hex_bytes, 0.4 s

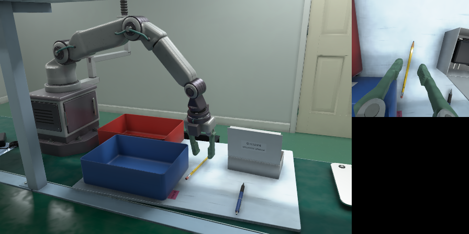R 76 405 820, 12 98 16, 84 -2 -54, 36. Camera 456, -1 33 94, 100 3 0

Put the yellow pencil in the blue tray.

7F47E980D84C7DD7A2A34
